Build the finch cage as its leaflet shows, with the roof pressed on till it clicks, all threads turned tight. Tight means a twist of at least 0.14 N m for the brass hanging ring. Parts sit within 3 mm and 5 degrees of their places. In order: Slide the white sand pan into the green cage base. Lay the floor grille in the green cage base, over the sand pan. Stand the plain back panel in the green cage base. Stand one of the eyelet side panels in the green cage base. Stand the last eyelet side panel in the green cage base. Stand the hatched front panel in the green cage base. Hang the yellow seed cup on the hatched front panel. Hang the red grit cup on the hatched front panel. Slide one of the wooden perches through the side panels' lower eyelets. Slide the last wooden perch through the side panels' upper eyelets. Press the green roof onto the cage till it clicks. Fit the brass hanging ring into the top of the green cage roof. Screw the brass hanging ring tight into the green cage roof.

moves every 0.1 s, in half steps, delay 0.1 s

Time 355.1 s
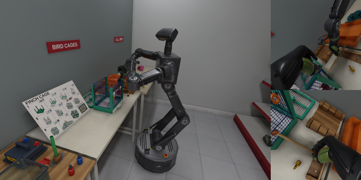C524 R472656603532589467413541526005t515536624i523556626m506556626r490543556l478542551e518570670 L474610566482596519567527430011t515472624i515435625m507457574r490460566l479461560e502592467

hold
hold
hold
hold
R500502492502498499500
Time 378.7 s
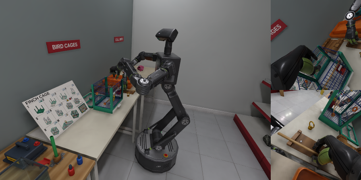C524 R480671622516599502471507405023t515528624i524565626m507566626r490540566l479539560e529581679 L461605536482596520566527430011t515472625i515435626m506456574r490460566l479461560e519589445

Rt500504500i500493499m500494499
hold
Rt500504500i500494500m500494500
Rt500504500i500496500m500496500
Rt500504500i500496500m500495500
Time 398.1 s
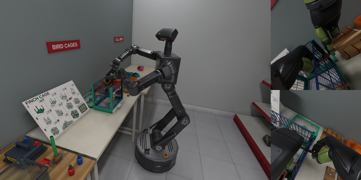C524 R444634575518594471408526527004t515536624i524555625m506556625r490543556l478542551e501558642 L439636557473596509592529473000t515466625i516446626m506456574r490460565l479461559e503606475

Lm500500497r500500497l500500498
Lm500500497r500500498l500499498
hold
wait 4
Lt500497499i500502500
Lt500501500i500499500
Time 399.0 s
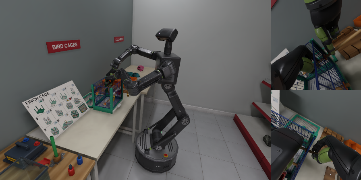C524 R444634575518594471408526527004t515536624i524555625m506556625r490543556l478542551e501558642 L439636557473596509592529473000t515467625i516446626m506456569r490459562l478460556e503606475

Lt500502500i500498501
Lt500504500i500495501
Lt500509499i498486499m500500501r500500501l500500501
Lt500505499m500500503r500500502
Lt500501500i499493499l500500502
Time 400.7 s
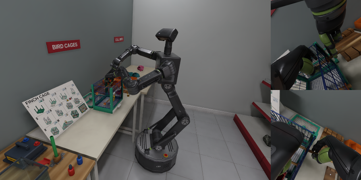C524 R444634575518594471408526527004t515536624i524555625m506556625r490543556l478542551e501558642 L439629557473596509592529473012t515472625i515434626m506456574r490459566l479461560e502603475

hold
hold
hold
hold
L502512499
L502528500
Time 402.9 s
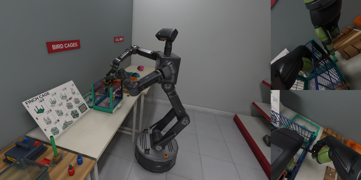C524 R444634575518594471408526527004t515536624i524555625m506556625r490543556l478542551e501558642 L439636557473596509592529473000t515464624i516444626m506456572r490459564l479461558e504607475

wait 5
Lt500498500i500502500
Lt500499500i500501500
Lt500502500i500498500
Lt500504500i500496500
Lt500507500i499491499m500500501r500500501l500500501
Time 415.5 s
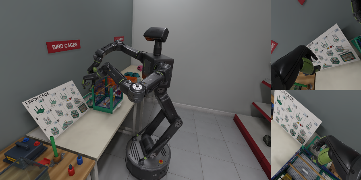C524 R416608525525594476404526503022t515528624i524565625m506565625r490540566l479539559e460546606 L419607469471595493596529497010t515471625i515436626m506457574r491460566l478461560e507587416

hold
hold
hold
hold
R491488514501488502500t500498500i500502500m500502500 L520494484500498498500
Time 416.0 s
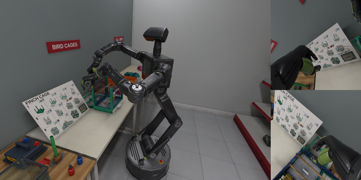C524 R416608525525594476404526503022t515528624i524565625m506565625r490540566l479539559e460546606 L419607468471595493596529497010t515471625i515436626m506457574r491460566l478461560e507587416

R479482528505476505500t500496500i500504500m500504500 L541488464501496494500
R475486537505470505500 L564482445504494493500
R474498539504470507500t500496500i500504500m500504500 L581476433504492491500
R478514534504470507500 L592474423505490489500
R481528528503468507500t500496500i499504500m500504500 L592474423505490487500
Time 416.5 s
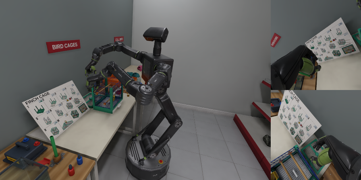C524 R409607534524596487405521479032t515523624i524570625m506571625r490540566l479539559e461549612 L436603453478597494597523504010t515471625i515436626m506457574r491460566l478461560e523584405

R481548530502462509500 L591476421505490487500
R477570536502456511500t500495500i500505500m500505500e497546522 L591474421503490486500
R474592541501448515500e498558524 L592474421503490486500
R470608548500438516500t500495500i500505500m500505500 L592474423505490487500
R469618552500434518500t500496500i500504500 L594474421505490487500
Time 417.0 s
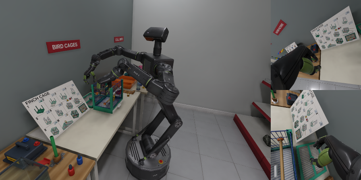C524 R402628543517598498421512440044t515517624i524576625m506577625r490540566l479539559e460564618 L461597432489599497598511514010t515471625i515436626m506457574r491460566l478461560e551576398

R470618550500434518500t500496500i500504500m500504500e499604506 L592474423505490489500
R477618544498434518500m500502500e499606494 L587474426505490489500
R486612532496438516500 L580478432503492488500
R493586519497452514500 L561482449502494492500
R500560510498466510500 L541488464501496494500
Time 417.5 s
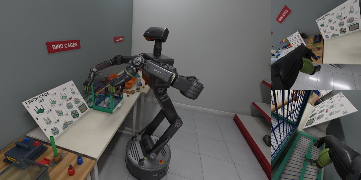C524 R395657553503600501463502407051t515514624i524580625m506580625r490540566l479539559e460589616 L483591414498600499598502522010t515471625i515436626m506457574r491460566l478461560e577569400

R501528502499480506500 L520492484
L507496496
R500498502
R501498502
hold
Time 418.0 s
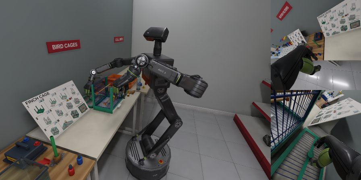C524 R395661553500600500471500404051t515514624i524580625m506580625r490540566l479539559e461592615 L485591411500600500597500522010t515471625i515436626m506457574r491460566l478461560e579568401

hold
hold
R500518502
R500538502498500500500
R501546502
R500536502
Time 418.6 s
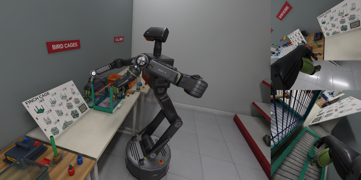C524 R395667553501600500471500404052t515514624i524580625m506580625r490540566l479539559e461596612 L485591411500600500597500522010t515471625i515436626m506457574r491460566l478461560e579568401

R501520502
hold
hold
hold
Rt500506500i500495500m500495500
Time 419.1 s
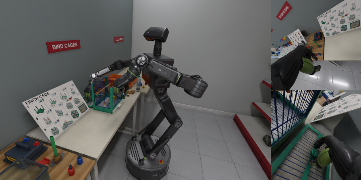C524 R395671553501600499471500404052t515514624i524580625m506580625r490540566l479539559e461598611 L485591411500600500597500522010t515471625i515436626m506457574r491460566l478461560e579568401

hold
Ri500495500m500495500
R502498500t500504500i500495500m500495500
Rt500504500i500495500m500495500
Ri500495500m500495500
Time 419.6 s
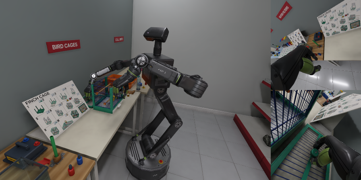C524 R395671553501600499471500404036t515521624i524572625m506572625r490540566l479539559e461598611 L485591411500600500597500522010t515471625i515436626m506457574r491460566l478461560e579568401

Rt500504500i500495500m500495500
Rt500504500i500495500m500495500
Rt500504500i500495500m500495500
Rt500501500i500495500m500500499
Rt499500500i500495500m500501500
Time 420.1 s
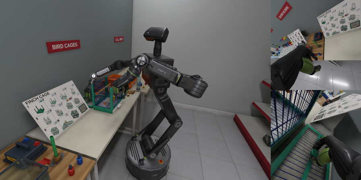C524 R395671553501600499471500404027t515524625i524565626m506567626r490540566l479539559e461598611 L485591411500600500597500522010t515471625i515436626m506457574r491460566l478461560e579568401

Rt500506499i499498499m500496499
Rt501517496i499494498m500491498r500501498l500501498
Rt502519495i499494498m500491497r500500497l501500497
Rt502520494i499492497m500491496r500500497l501500497
Rt502521494i498491497m499490496r500500497l501500497
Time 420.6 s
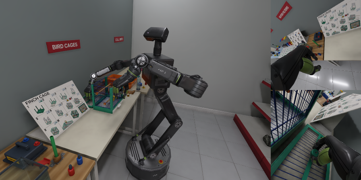C524 R395671553501600499471500404024t515526624i524564625m506566625r490540563l479539557e461598611 L485591411500600500597500522010t515471625i515436626m506457574r491460566l478461560e579568401

Rm499489496r500500497
Rt502521494r500500497l500500498
Ri499490497r500500497l500500498
R501494502t502522493l500500498
R501474502t502523493m500488496r500501497l500501498
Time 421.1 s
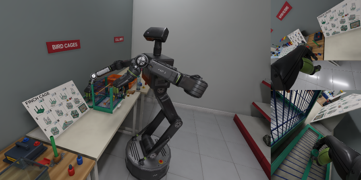C524 R395671553501600499471500404024t515526624i524564625m506566625r490540559l479539553e461598611 L485591411500600500597500522010t515471625i515436626m506457574r491460566l478461560e579568401

R500450502
R500432502t502525492i498489497m500487495l500501499e497458520
R502422500t502527491i498488496m500486494r499501499l500501499
R502408500t502528490i498487496
R502396499r499501499l500501499
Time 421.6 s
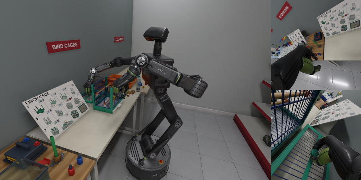C524 R395653553500600499471500404023t515527624i524564625m506566625r490541557l479541551e460588617 L485591411500600500597500522010t515471625i515436626m506457574r491460566l478461560e579568401

R502388500r500501499
R504390499e499442512
R504390501
R504388501
R502388500
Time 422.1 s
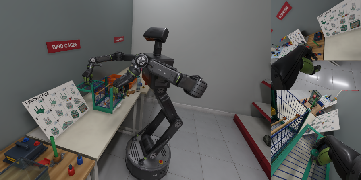C524 R395624553500600500471500404023t515527624i524564625m507566625r490542556l478542551e461574620 L485591411500600500597500522010t515471625i515436626m506457574r491460566l478461560e579569401

R502392499
R504402499e501454494
R511414498
R531436491
R552454481
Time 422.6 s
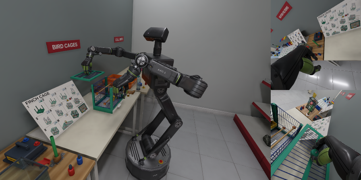C524 R399600551501600500471500404023t515527624i524564625m507566625r490542556l478542551e462564621 L485591411500600500597500522010t515471625i515436626m506457574r491460566l478461560e579569401

R567462477
R572462472
R568468473
R561478477
R558492479e513488515
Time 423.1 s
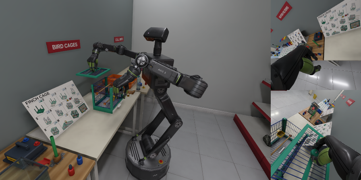C524 R416592544500600500471500404023t515527624i524564625m507566625r490542556l478542551e466560626 L485591411500600500597500522010t515471625i515436626m506457574r491460566l478461560e579569401

R563504478
R572524474
R577540471t503527491m499485494r500501500
R560548479
R540544489
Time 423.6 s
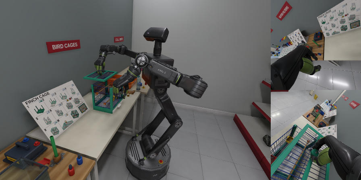C524 R433600537500600500471501404023t515527624i524564625m506566625r490543556l478542551e468561630 L485591411500600500597500522010t515471625i515436626m506457574r491460566l478461560e579569401

R519526496
R506506499
hold
hold
hold
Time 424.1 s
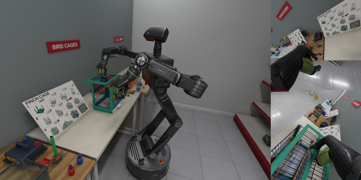C524 R435604537501600500471500404023t516527624i524564625m506566625r490543556l478542551e468562630 L485591411500600500597500522010t515471625i515436626m506457574r491460566l478461560e579569401

R521504499498500501500
R538510495497498503500e508496510
R547514493
R545512492497498503500
R534510496
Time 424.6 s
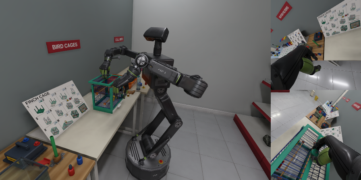C524 R444607535499600499472498404023t516527624i524564625m506566625r490543556l478542551e469562632 L485591411500600500597500522010t515471625i515436626m506457574r491460566l478461560e579568401

R518508500
R506512501
R502514500
R501516502
R503514503
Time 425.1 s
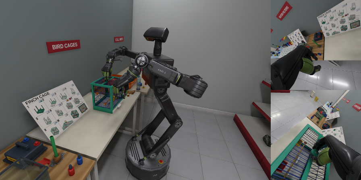C524 R446611534499600498472498404023t516527624i524564625m506566625r490543556l478542551e469563633 L485591411500600500597500522010t515471625i515436626m506457574r491460566l478461560e579568401

R503508503
hold
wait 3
R501506502t503533487i498485495m499482492
R501510502t503534486i498484494m499481491
R501516502t504536485i497482494m499479491
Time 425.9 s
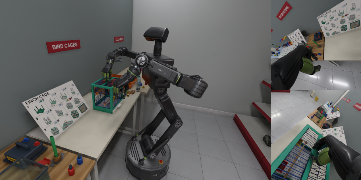C524 R446612534498600498472498404023t515527624i524564625m505566625r490543556l478542551e469564633 L486590411500600500597500522010t515471625i515436626m506457574r491460566l478461560e579568401

R501520502
Rt504536485m500480492
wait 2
R501526504
R501530504
R501530504
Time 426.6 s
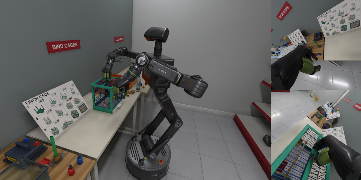C524 R446612534498600498472498404022t515527624i524563625m505566626r490543556l478542551e469564632 L486590411500600500597500522010t515471625i515436626m506457574r491460566l478461560e579568401

hold
hold
R501520504
R501512504
R501504504
R503498505t503528490i498486495m500485494
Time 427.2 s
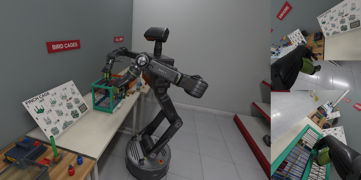C524 R446612534498600499472498404022t515527624i524563625m505566626r490543556l478542551e469564632 L486591411500600500597500522010t515471625i515436626m506457574r491460566l478461560e579569401

R503496505t501510498i499495499m500495499
Rt500499500i500501500m500501500
Rt500497500i500503500m500503500
Rt500495499i500505499m500504499
Rt500489500i499512500m500510499r500498503l500499504
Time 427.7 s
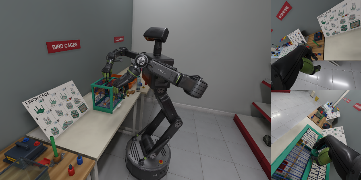C524 R446612534499600498473498404028t515525624i524566626m505569626r490543556l478542551e469564633 L485591411500600500597500522010t515471625i515436626m506457574r491460566l478461560e579568401

Rt500492500i500511500m501510499r500498506l500499503
Rt500496500i500506500m501505499r500500505l501498505
Rm501500500r500500503l500500503
Rm500498500r500500502l500500503
Rr500500502l500500503
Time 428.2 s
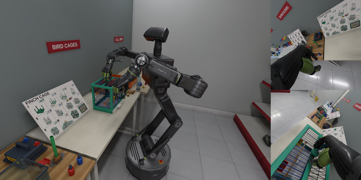C524 R446612534499600498472498404045t515517624i524577625m506577625r490541562l478540556e470564633 L485591411500600500597500522010t515471625i515436626m506457574r491460566l478461560e579568401

Rr500500502l500500502
Rr500500502
Rl501499501
Rr500499501
Rr500499501
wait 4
R501474504
R501450504e504472499
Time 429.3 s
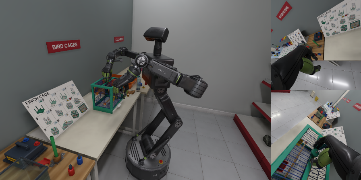C524 R446612534499600498473498404045t515517624i524577625m506577625r490540566l479539559e470564633 L485591411500600500597500522010t515471625i515436626m506457574r491460566l478461560e579568401

R500444502e503470497
R502452500
R501472502
hold
R501498502
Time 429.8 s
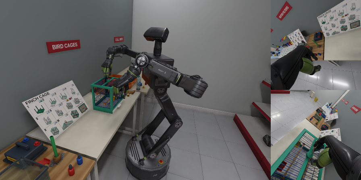C524 R446601534498600498473498404045t515517624i524577625m506577625r490540566l479539559e470559633 L485591411500600500597500522010t515471625i515436626m506457574r491460566l478461560e579568401

hold
hold
Rt500497501i500504501m500501500r500500501
Rt500489502i499514502m500509502r500498512l500499504
Rt500479500i498523500m499520501r498512541l500501526
Rt500476498i497522498m498525500r495544554l497524546
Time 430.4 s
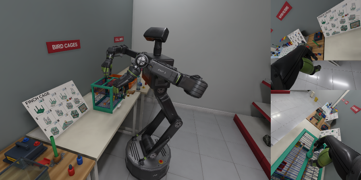C524 R446601534499600498473498404068t515506626i523591627m506586627r490538583l479537568e470559633 L485591411500600500597500522010t515471625i515436626m506457574r491460566l478461560e579568401

Rt500482497i498515497m498520498r496567539l492559539
Rr500549515l493562515
Rr501526500l496540496
Rr501509498l500515494
hold
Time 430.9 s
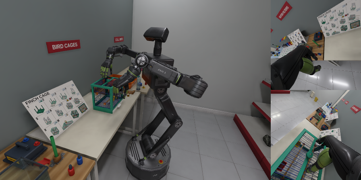C524 R446601534499600498473498404096t515488623i521606624m504606625r487604622l472602603e470559633 L485591411500600500597500522010t515471625i515436626m506457574r491460566l478461560e579568401

Rl500502499
Rr500501500
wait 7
R503496505500498500500t500502501i500499500m500498500r500499500l500499500
R514478518500488500500t500518502i500488501m500487500r500488500l500491505
R527464535500478500500i500487501r500488500
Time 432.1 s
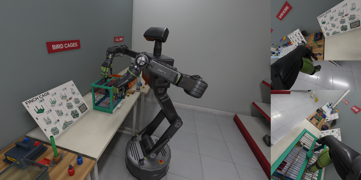C524 R447599536499600498476498403094t515492624i521602625m504602625r487603622l472602603e471559634 L485591411500600500597500522010t515471625i515436626m506457574r491460566l478461560e579568401

R537474546500474500500i500487500m500487500r500488500
R542492551500472500500t500509499i500488500m500487500r500488500l501491503
R552508566500466498500t500511499i500488500m500488500r500488500l501489503
R567516581500456498500t500505500i500489500m500489500r500488500l500488502
R579520594502448499500t500504500i500495500m500495500r500495500l499493499
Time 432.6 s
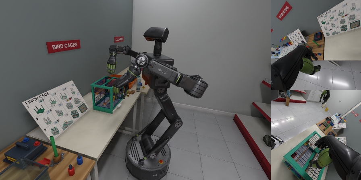C524 R460598551499600498506498400053t515513624i521580625m504581625r487583622l473584611e482564645 L485591411500600500597500522010t515471625i515436626m506457574r491460566l478461560e579568401

R585524602502444499500t500500501i500499500m500501500r500495500
R577526592500448498500t501510499i500496500m500499500l500499499
R564530577500454498500t500503500i500499500m500498500
R545538554502464499500t501511498i500493499m500495499
R531546536502472499500t500498500i500501500m500499500
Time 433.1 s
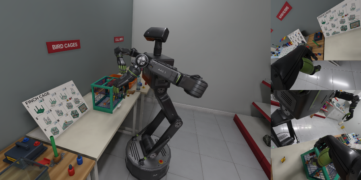C524 R478606573500600498548499412042t515519624i521576625m504577625r487578622l473580609e500571656 L486590411500600500597500522010t515471625i515436626m506457574r491460566l478461560e579568401

R523556526502478499500
R517564523500480498500m500501501
R519584523500472500500i500501500
R522604528502462500500
R528618531502452500500
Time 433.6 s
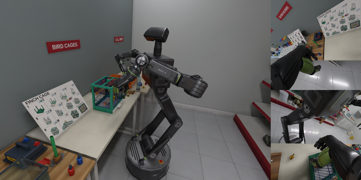C524 R483627579500600499569499428046t515517624i521577625m504578625r487578622l473580609e502574658 L486590411500600500597500522010t515471625i515436626m506457574r491460566l478461560e579568401

R527624533500446500500e468516488
R528624531500444500500
R526616531500448502500
R521590523500460500500
R515558516500472500500
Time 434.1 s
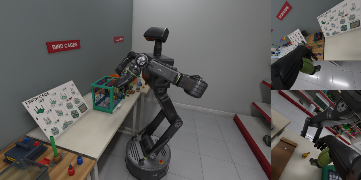C524 R489658587501600500594499466046t515517624i521577625m504578625r487578622l473580609e493580653 L485590411500600500597500522010t515471625i515436626m506457574r491460566l478461560e578569401

R508528508500486502500
hold
hold
R500498502
hold
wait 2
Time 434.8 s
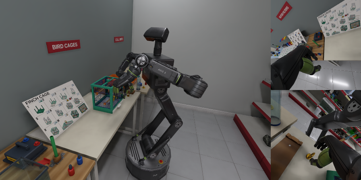C524 R490662588500600500596500471046t515517624i521577625m504578625r487578622l473580609e492581652 L485590411500600500597500522010t515471625i515436626m506457574r491460566l478461560e578569401

hold
hold
R500498498
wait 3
R496518499500502500500
R492536498502504500500
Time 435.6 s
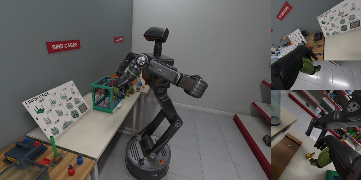C524 R490662587500600500596500471046t515517624i521577625m504578625r487578622l473580609e491582652 L485590411500600500597500522010t515471625i515436626m506457574r491460566l478461560e578569401

R494546499
R498546500
R500542502
R501534502
R503518503
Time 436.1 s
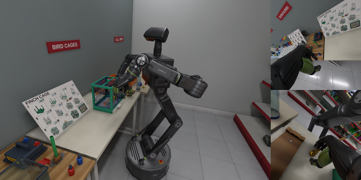C524 R488674587500600501595500470046t515517624i521577625m504578625r487578622l473580609e487587648 L485591411500600500597500522010t515471625i515436626m506457574r491460566l478461560e578569401

R502504500
hold
Rt500505500i500496500m500496500r500495500l500495500
hold
R500502502500500502500i500496500m500496500r500495500l500495500
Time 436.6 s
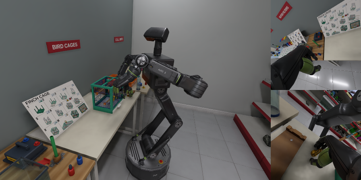C524 R489675587500600501595500470041t515519624i521575625m504574625r487574622l473576609e487587648 L486591411500600500597500522010t515471625i515436626m506457574r491460566l478461560e578569401

Rt500504500i500496500m500496500r500495500l500495500
Rt500504500i500496500m500496500r500495500l500495500
Ri500495500m500496500r500495500l500495500
Rt500504500m500496500r500495500l500495500
Ri500495500m500496500r500495500l500495500
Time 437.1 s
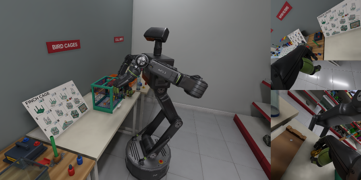C524 R489675587500600500595500470032t516524624i521573625m504568625r487567622l472569609e487587648 L486591411500600500597500522010t515471625i515436626m506457574r491460566l478461560e578569401

R498504501t499504500i500495500m500496500r500495500l500495500
Rt499504500i500499500m500496500r500495500l500495500
Rt500504500m500496501r500495500l500495500
Rt500505500m500496501r500495500l500495500
Rt500505500m500501500r500495500l500495500
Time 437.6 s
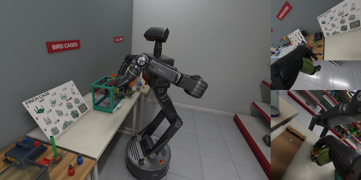C524 R489675587500600500595500470025t515527625i521573626m504563626r487559622l472560609e487587648 L486590411500600500597500522010t515471625i515436626m506457574r491460566l478461560e578569401

Rt500506498i500496499m500499499r500503500l500504500
Rt501512496i500493498m500497498
Rt501516495i500491498m500494498
Rm500493498
Rt500513496m500492498
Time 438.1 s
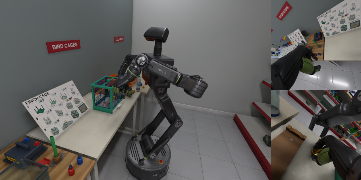C524 R489675587499600500595501470019t516532623i521567624m504564625r487562622l472564609e487587648 L486590411500600500597500522010t515471625i515436626m506457574r491460566l478461560e578569401

Rl500499500
Rr500499500
hold
R500498502
R500476502
R498450500500502500500e510476511
R497426495500506500500e517468516
